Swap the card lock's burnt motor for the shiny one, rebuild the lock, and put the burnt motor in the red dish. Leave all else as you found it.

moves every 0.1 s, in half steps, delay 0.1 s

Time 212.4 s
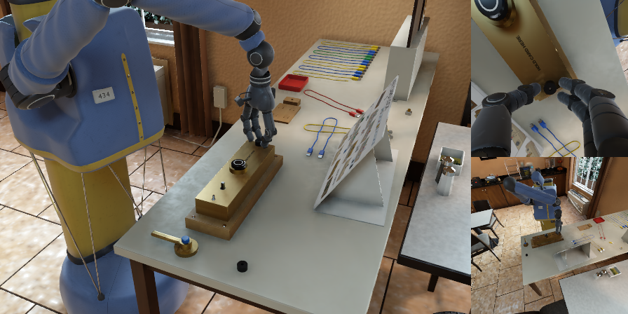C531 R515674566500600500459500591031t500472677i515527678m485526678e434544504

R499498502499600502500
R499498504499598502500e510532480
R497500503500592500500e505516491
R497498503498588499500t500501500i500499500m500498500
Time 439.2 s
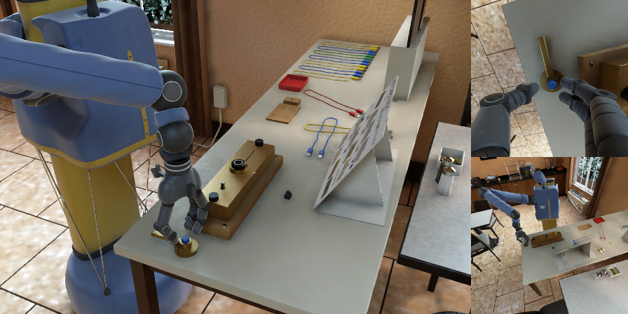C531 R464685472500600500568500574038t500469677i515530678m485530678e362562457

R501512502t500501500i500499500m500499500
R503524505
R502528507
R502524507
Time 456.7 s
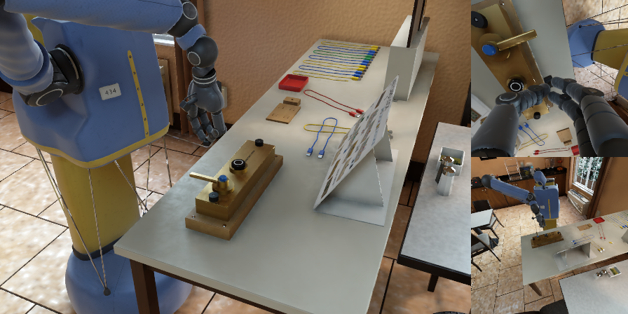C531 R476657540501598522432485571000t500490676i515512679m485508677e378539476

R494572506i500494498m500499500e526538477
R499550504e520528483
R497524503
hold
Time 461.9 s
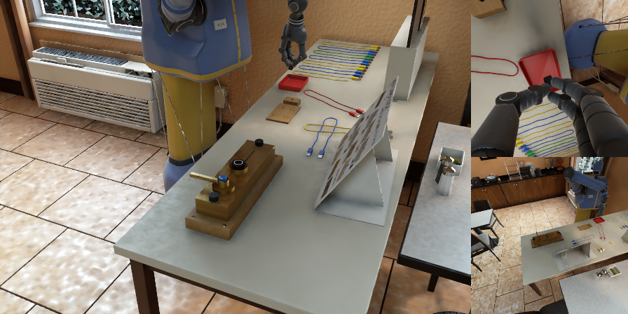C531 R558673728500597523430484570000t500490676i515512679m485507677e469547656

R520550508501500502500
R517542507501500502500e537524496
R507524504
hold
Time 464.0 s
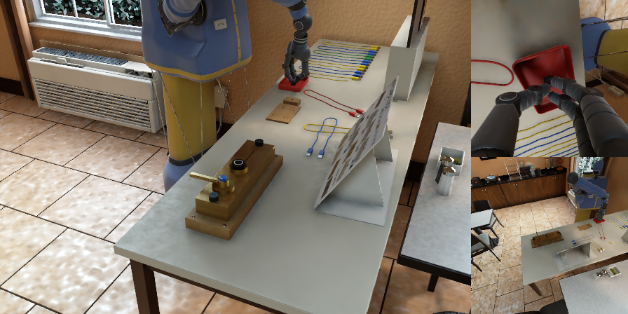C531 R562692730497597523431481570000t500490676i515512679m485507677e483557654

R501498504
hold
hold
hold
Rt500501500i500497499
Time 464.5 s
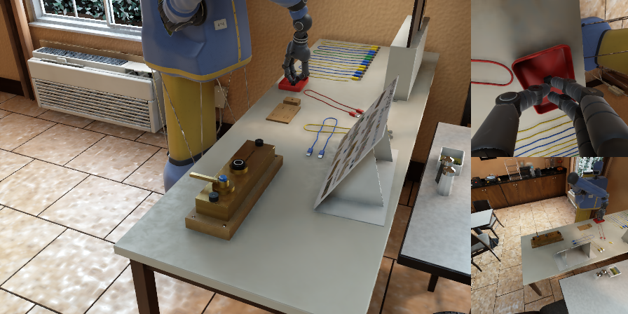C531 R562692730497597523431481570000t500490676i515512679m485507677e484557654

Rt500501500i500499500
Rt500498500i500502500m500502500
Rt500497500i500503500m500503500
Rt500496500i500504500m500505500
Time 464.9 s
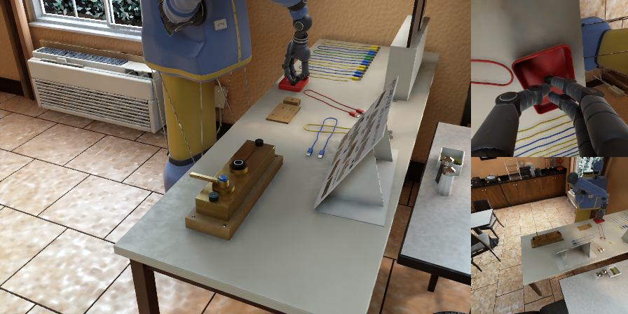C531 R562692730497597523431481570000t500489676i515513679m485508677e484557654

Rt500493500i500506500m500508501
Ri500503500m500507501
Ri500501499
Rm500503500
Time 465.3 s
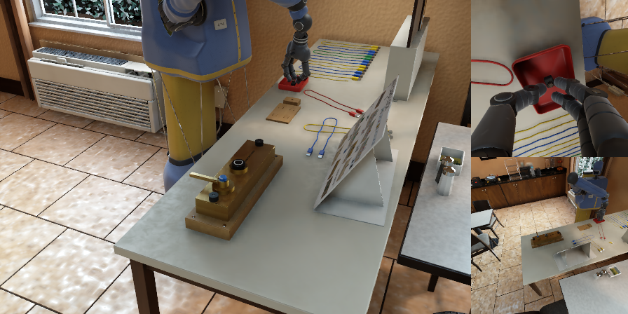C531 R562692730497597523431481570011t500483676i515518679m485515678e484557654

hold
R499490502
R499476502e487486502
R499462502t500491500i500509500m500509500e481478507
R501456502t500486500i500513500m500513500e479478506
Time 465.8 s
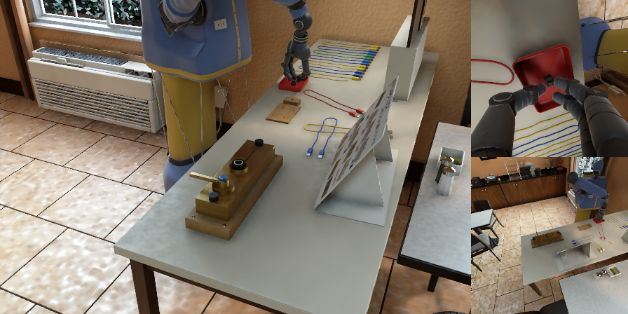C531 R562690730497597523431481570013t500482676i515517678m485517678e482556654

R501444502t500488500i500512500e475474507
R501426502e467466511
R499412504e462460514
R499408504e461460517
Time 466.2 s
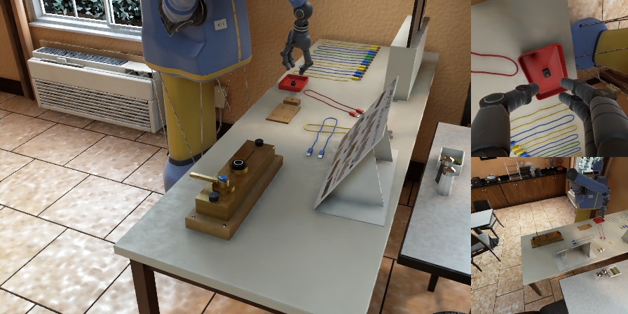C531 R562678730498597523431482570038t500468676i515530678m485529678e477549657

R501420502e468466515
R501440502e478476512
R501464502e488486507
R501484502
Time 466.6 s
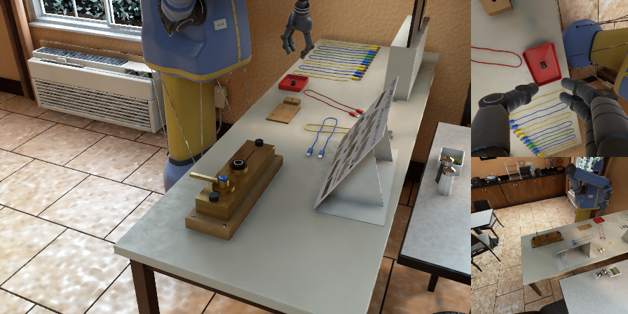C531 R562661730498597523431482570040t500468676i515531678m485530678e470541660

hold
hold
hold
hold
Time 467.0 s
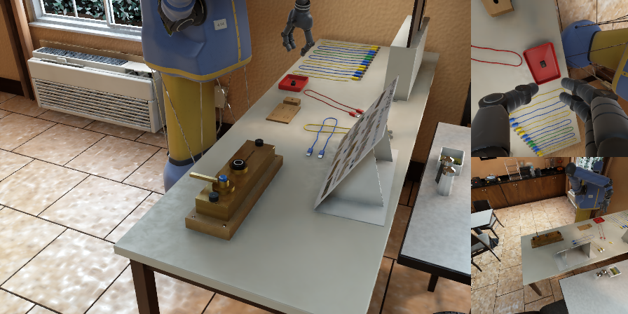C531 R562659730497597523431481570040t500468676i515531678m485530678e469540661

hold
hold
hold
hold
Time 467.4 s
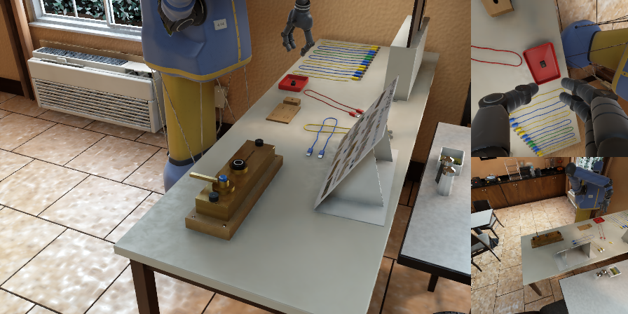C531 R562659730497597523431481570040t500468676i515531678m485530678e469540661

hold
hold
hold
hold
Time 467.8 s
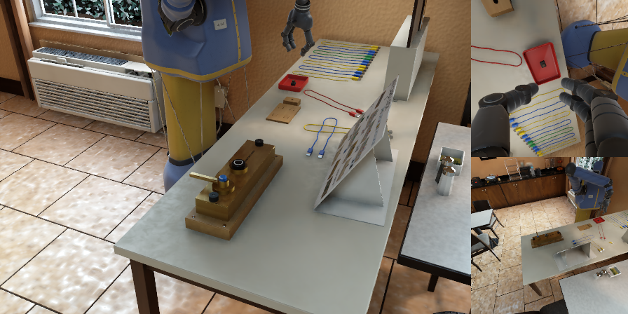C531 R562659730497597523431481570040t500468676i515531678m485530678e469540661

done
